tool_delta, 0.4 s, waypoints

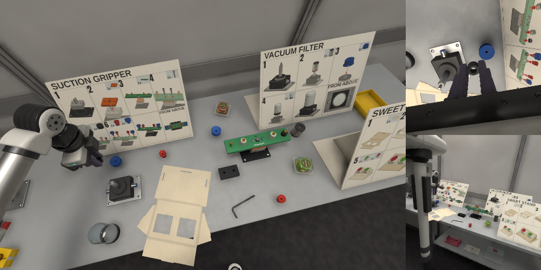R -355 529 214, -1 100 -1, -22 1 98, 19. Base. Camera 655, -3 87 49, 100 4 0

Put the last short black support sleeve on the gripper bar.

R349489484500499500481 B500500500
